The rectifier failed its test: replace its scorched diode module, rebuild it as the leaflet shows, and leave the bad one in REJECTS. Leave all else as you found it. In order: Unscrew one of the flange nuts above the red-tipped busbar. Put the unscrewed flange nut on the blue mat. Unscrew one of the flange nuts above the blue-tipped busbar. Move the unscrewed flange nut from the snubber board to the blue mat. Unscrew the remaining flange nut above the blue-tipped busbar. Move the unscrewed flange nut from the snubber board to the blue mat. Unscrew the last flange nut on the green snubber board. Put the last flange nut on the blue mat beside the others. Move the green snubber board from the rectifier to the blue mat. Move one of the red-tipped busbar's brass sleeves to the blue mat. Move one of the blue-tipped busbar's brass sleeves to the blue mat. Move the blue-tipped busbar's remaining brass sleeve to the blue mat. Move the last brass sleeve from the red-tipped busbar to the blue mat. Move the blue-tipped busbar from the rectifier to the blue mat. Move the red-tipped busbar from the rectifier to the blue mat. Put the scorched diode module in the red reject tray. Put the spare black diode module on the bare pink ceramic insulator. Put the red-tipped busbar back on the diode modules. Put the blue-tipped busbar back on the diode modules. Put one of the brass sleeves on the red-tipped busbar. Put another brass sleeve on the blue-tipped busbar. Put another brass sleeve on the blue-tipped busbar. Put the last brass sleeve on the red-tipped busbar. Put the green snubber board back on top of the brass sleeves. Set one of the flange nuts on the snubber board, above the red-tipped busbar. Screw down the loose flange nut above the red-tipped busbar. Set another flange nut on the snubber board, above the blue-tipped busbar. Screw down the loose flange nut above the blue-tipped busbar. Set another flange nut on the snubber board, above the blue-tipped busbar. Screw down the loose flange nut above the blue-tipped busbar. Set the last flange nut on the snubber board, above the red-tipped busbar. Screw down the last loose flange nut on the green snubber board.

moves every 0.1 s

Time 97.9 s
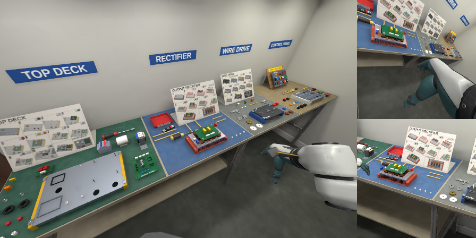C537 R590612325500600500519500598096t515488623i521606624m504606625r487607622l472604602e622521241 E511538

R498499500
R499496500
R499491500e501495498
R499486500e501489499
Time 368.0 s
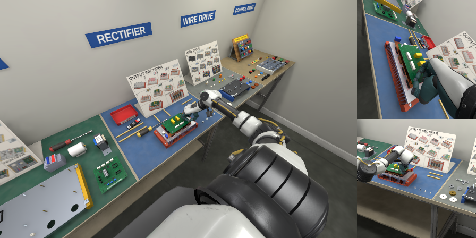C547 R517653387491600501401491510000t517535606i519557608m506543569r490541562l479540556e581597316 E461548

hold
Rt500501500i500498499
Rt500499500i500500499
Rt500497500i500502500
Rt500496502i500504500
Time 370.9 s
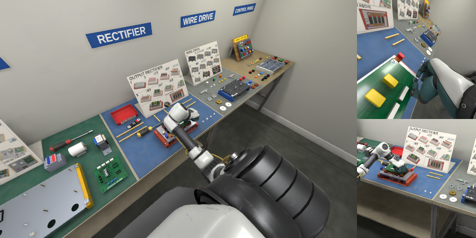C547 R519653386506600507564491576006t518532607i518562608m506543574r490541566l479539559e539628296 E461548

R499499499
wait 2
Rt500502500i501497500
Rt500505500i501494500
hold
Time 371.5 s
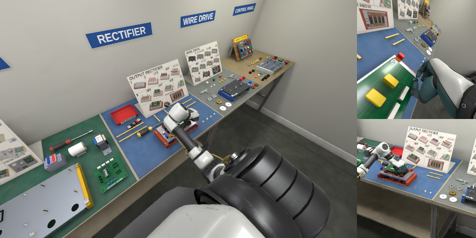C547 R519653386506600507564491577003t518534607i518560608m506543574r490541566l479539559e539628296 E461548

Rt499501500i500494500
Rt500499499i500498499
Rt501502498i501496497m500501499r500500499l500500499
R499499499499499500500t501502498m500500498r500500497l500500498
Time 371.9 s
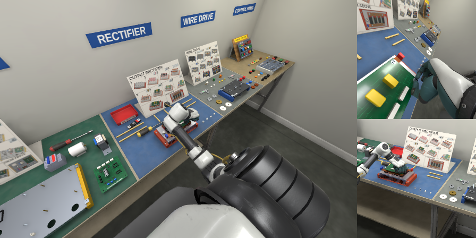C547 R519653386506600507564491577001t518534606i519557608m506543574r490541566l479539559e539628296 E461548

R499499499500483500500t500504498i501495498m500500497
R500499501500460500500l500501498
R500498501500444500500t500503499m500500498r500500499
R499498501500440500500r500500499
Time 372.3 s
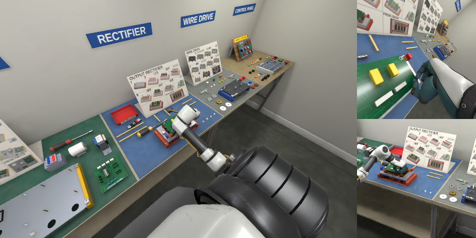C547 R519653387503600508522492597001t518534606i519557608m506543570r490541563l479540557e557626294 E461548

R498499500500443501500
R497499499500449501500
R497499499499453501500
R497498499499459501500
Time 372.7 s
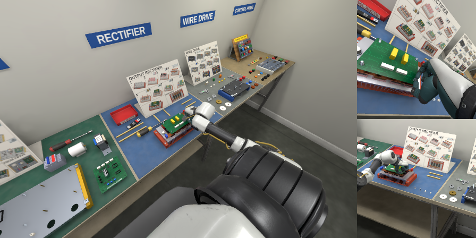C547 R517653387497600507449492586000t517535606i519557608m506543570r490541562l479540556e584606301 E461548

R498499499500465501500
R498499498500467501500
R499499499500468500500
R499499499499467500500
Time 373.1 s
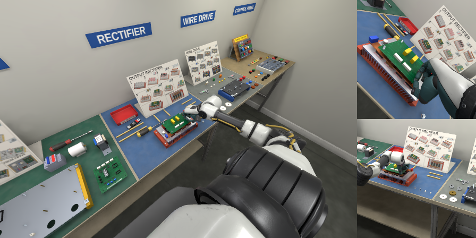C547 R517653387493600504415492551000t517535606i519557608m506543570r490541562l479540556e588595310 E461548

R499499499499467500500
R498499498500467501500
R499498498500477501500
R499498498500490501500
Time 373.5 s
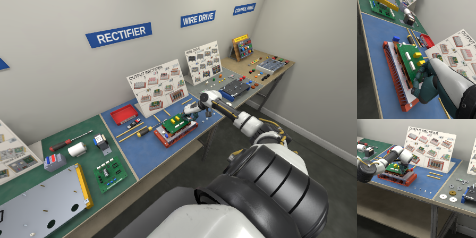C547 R517653387492600501401491512000t517535606i519556608m506543570r490541562l479540556e581597316 E461548

hold
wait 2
Rt500502499i500498498
Rt500499500i499502499m500500502r500500502l500500501
Rt500497501i499505499m500499503l500500502
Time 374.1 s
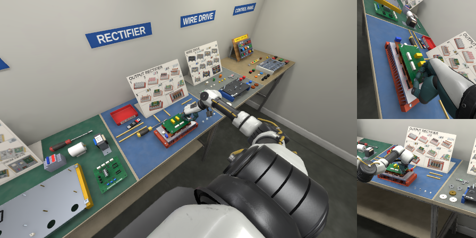C547 R516653387491600500401491510000t517535606i518558608m506543571r490541563l478540557e581597316 E461548

Rt500496502i499506500r500500502
Rt500497500m500500502r500500502
R500498499500501500500i500502500l500500501
R500498500500511499500m500501501
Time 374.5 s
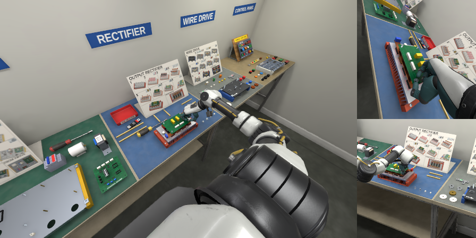C547 R517653387491600501401491512006t517532606i518563608m506543573r490541566l478540559e581597316 E461548

R500498500500523499500
R501497499500530500500l501499501
R500496498500532500500
R499497498501532500500
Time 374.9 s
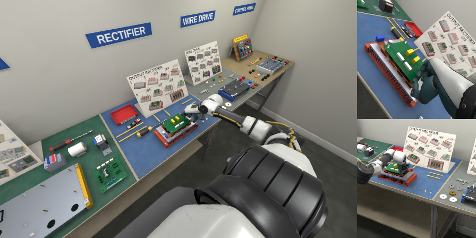C547 R517652387493600504415492552007t517531606i518563608m506543574r490540566l479539560e588593311 E461548

R499498498501532500500
R499498499501533500500
R499498499500535500500
R500499499500542500500
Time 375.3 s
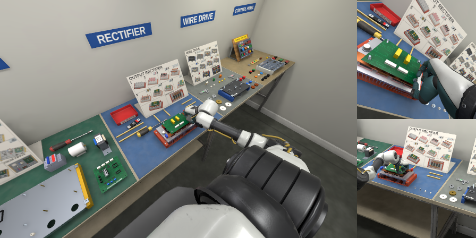C547 R517652387495600507449492586007t517531606i518563608m506543574r490540566l479539560e587602303 E461548

R500500499500547500500
R499500499500553499500
R499500498500558499500
R498501497500560499500
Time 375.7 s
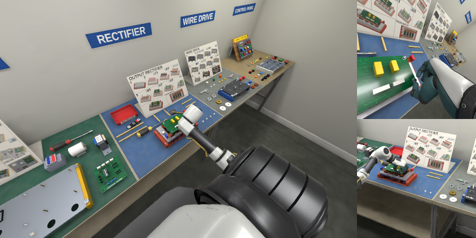C547 R518652387501600509524491597007t517531606i518563608m506543574r490540566l479539560e562624295 E461548

R498502497499558498500
R497501498499539498500
hold
R500500498
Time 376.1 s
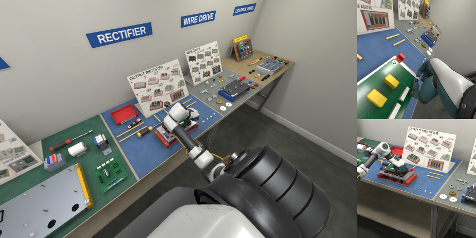C547 R519653386505600507563491577007t517531606i518563608m506543574r490540566l479539560e540628296 E461548

hold
hold
hold
R499499500500484500500
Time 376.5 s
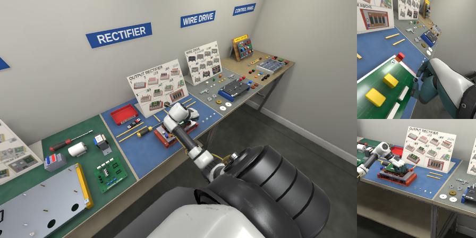C547 R518653386505600507562491578007t517531606i518563608m506543574r490540566l479539560e539628296 E461548

R499499501500467500500
R500498500500459500500
R500498500500457501500
R499498500500457501500
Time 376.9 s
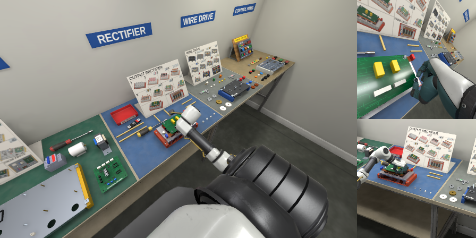C547 R518653387501600508509492599007t517531606i518563608m506543574r490540566l479539560e559625294 E461548

R498498500500460501500
R498498499500474501500
R498498499
hold
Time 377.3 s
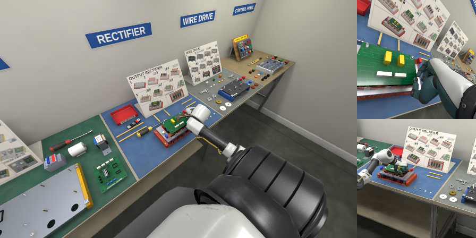C547 R518653387498600508479492597007t517531606i518563608m506543574r490540566l479539560e574616297 E461548

hold
hold
hold
R500499500
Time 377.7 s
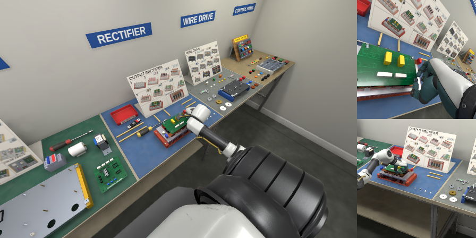C547 R518653387498600508479492597007t517531606i518563608m506543574r490540566l479539560e575616297 E461548

R500499501
hold
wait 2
Rt500504500i500495500
hold
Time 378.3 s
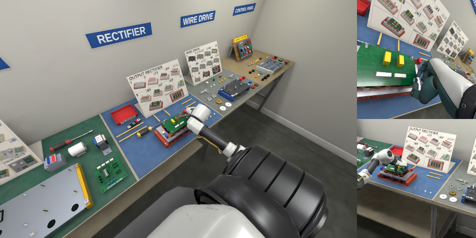C547 R518653387498600508479492597005t517532606i518562608m506543574r490540566l479539560e575616297 E461548

Ri500495500
Rt501498500i501495500
Ri501495500
Rt500499500i500499500
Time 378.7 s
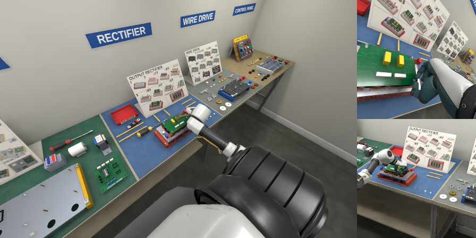C547 R518653387498600508479491597002t518533606i519556608m506543574r490540566l479539560e575616297 E461548

Rt500505498i500496497m500500499r500500499l500500499
Rt501510496i502492495m500500497r500500497l500500497
Rt501512494i502489493l501500497
Rm500500497r500500497
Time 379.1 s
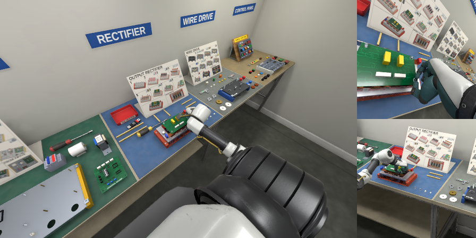C547 R518653387498600508479492597000t518534606i520556608m507543571r490540563l479539557e575616297 E461548

R499499499500490500500t501511495m500500497r500500497l501501497
R498499500500473500500t501507497i501491495m500500497
R498499500500460500500t500504498i500495497m500500497r500500497l500500498
R498499499500460500500t501503499r499501499l499501499
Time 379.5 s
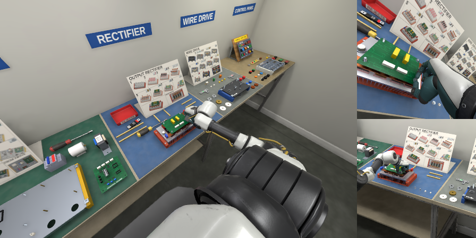C547 R517653387495600507443492582000t518535606i519557608m507543567r490540560l479540554e584606302 E461548

R499499499500464500500m500500501l499500500
R499499499500467500500
R499499499500468500500t500503499r500500501l501500501
R499499499500468500500
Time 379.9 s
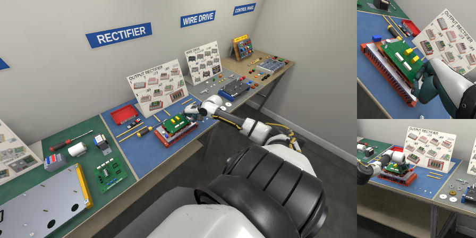C547 R517653387493600504412492546000t518535606i518557608m507543568r490541561l478540555e589594310 E461548

R499499499500467500500
R499499499499467500500
R498499498499476501500i501494497m500500501r500500501l500500501
R499499498
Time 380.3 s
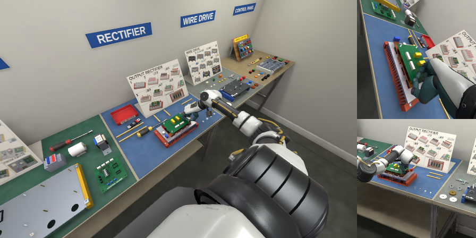C547 R517653387491600500401491510000t518535606i518557608m507543569r490541561l479540555e581597316 E461548

hold
hold
Rt500502499i501496498
Rt500501500i500499500
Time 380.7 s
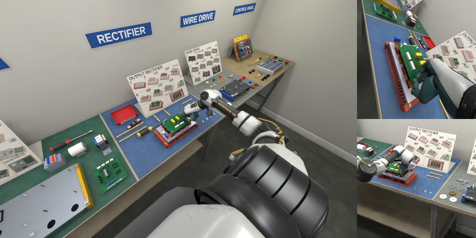C547 R517653387491600500401491510000t518535606i518557608m507543569r490541562l478540556e581597316 E461548

Rt500498500i500502500
Rt500496501i499504500
Rt500495502
Rt500499500i499504500
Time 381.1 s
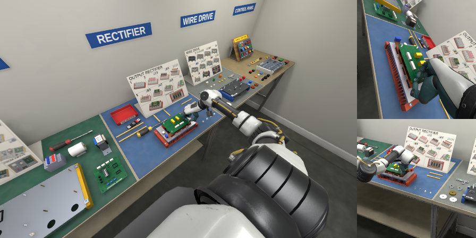C547 R517653387491600500401491510006t517531607i518561608m507543569r490541562l478540556e580597316 E461548

Rm500500502r500500502l500500501
Rt500501499i500501499l500500502
R499498500501505500500m500500504r500500502
R500497500501517499500m500500502r500500502
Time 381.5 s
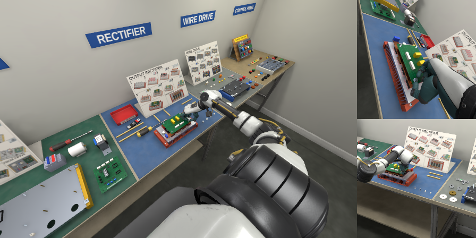C547 R517653387491600501402491516006t517532606i518562608m507543573r490541564l478540558e581597316 E461548

R501497499500527499500m500500502l500500501
R501496498500531500500
R500497498500532500500r500499501
R499498498500532500500l501499501
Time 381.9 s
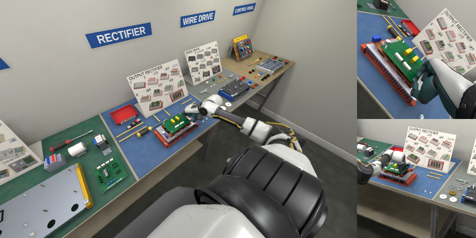C547 R517652387494600504418492557006t517532606i518562608m507543574r490540566l478540559e589593311 E461548

R498498499501533501500
R499498499501533500500
R500499499500538500500
R500499499500543499500
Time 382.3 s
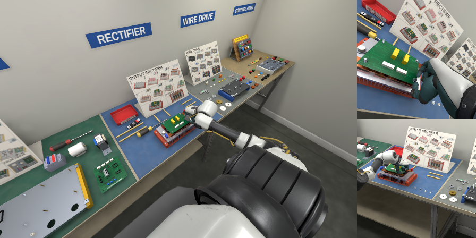C547 R518652387496600507456492590006t517532606i518562608m507543574r490540566l479539559e586604302 E461548

R500500499500548499500
R499500498500553499500
R499501498500559499500
R498502497500560499500
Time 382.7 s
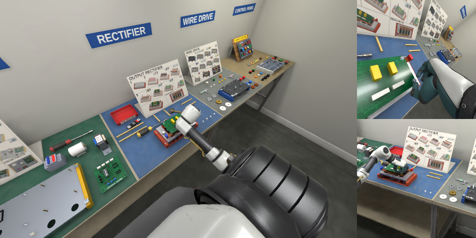C547 R519652387502600509532491594006t517532606i518562608m507543574r490540566l479539559e558625295 E461548

R497502497499551499500
R497500498499529498500
R499499499499511498500
hold
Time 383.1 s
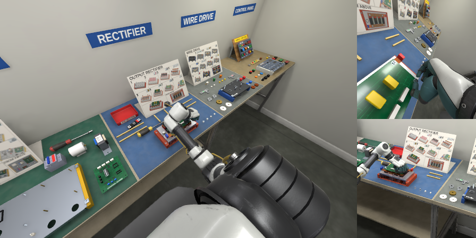C547 R519653386506600507564491576006t517532606i518562608m507543574r490540566l479539559e540628296 E461548

R500499498
Ri500495500
hold
Ri500495500
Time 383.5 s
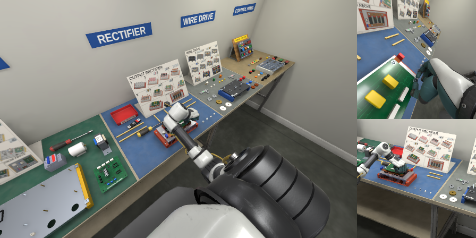C547 R519653386506600506564491576004t517532606i518558608m507543574r490540566l479539559e539628297 E461548

Ri501495500
Ri501495500
Ri500497500
Rt500502499i500498498
Rt501505498i501497497m500500498r500500497l500500498
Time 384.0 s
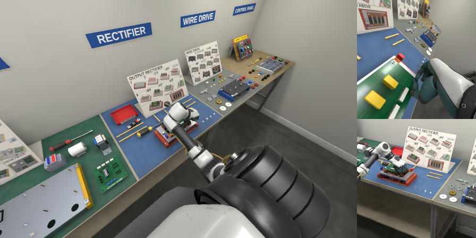C547 R519653386506600506564491576002t517532606i519555608m507543574r490540566l479539559e539628297 E461548

Rt501507497i501495496m500500497
Rt501503499i501496498m500500497r500500497l501500497
R500499500500491500500t500501499i500497498m500500497r500500497
R500499501500469501500m500500497r500500497l501501498
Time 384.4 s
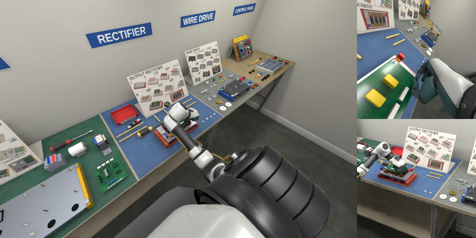C547 R519653386506600506560492579001t518534606i519556608m507543570r490540562l479539556e541628296 E461548

R500500501500449501500i501496497m500500497l500501498
R501499501500440500500t500502499m500500497r500501498l500501498
R500499501500441500500m500501498r500501498
R499499500500446501500
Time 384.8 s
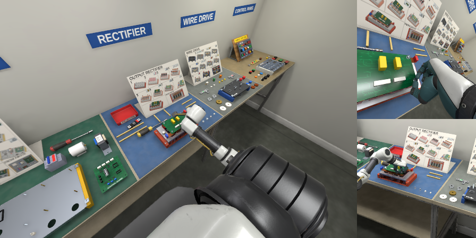C547 R518653388500600508488492599001t519534606i519556608m507544566r490541560l479540554e571619297 E461548

R498499500500451501500r500501499
R498499500500457501500t498501500
R498499499500463501500m500500501r500501500
R499499499500466501500
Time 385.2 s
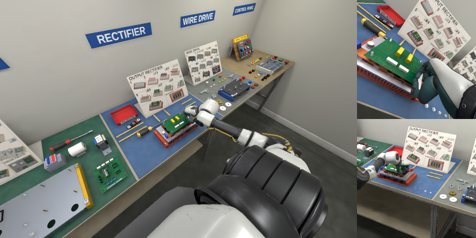C547 R517653387495600506432492573001t518534606i519557608m507544566r490541559l479541554e588600305 E461548

R499499500500467500500
R499499500500467500500
R499499499500468500500
R499499499499467501500
